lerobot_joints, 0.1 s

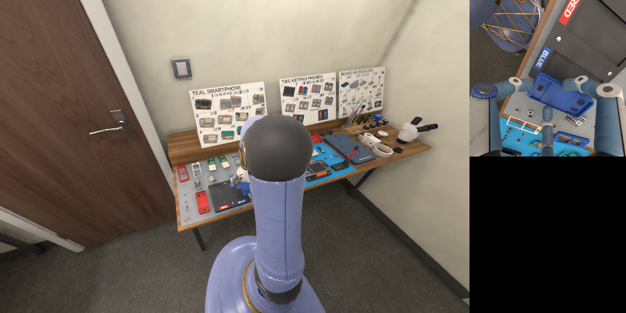R joints -21 12 -34 125 8 47 -19, 393 -62 49, -3 0 -100, 100 1 -3, 52, tips 0 -34 138, 30 17 138, -30 17 139. Torso joints 382. Base. Camera 18 125 647, 68 -23 -69, -32 -95 0
{"j1.pos": -20.6, "j2.pos": 11.7, "j3.pos": -33.6, "j4.pos": 125.4, "j5.pos": 8.2, "j6.pos": 47.0, "j7.pos": -19.1, "grip.pos": 37, "thumb_x.pos": 0.0, "thumb_y.pos": -33.6, "thumb_z.pos": 138.5, "index_x.pos": 29.6, "index_y.pos": 16.8, "index_z.pos": 138.1, "middle_x.pos": -29.8, "middle_y.pos": 16.7, "middle_z.pos": 138.6, "t1.pos": 381.5, "forward.pos": 0.0, "left.pos": 0.0, "turn_left.pos": 0.0}

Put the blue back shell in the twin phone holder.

{"j1.pos": -23.0, "j2.pos": 13.3, "j3.pos": -31.6, "j4.pos": 125.1, "j5.pos": 9.3, "j6.pos": 46.9, "j7.pos": -15.5, "grip.pos": 26, "thumb_x.pos": 0.0, "thumb_y.pos": -32.2, "thumb_z.pos": 137.8, "index_x.pos": 26.3, "index_y.pos": 15.0, "index_z.pos": 136.9, "middle_x.pos": -26.2, "middle_y.pos": 16.0, "middle_z.pos": 137.7, "t1.pos": 381.5, "forward.pos": 0.0, "left.pos": -0.1, "turn_left.pos": 0.0}
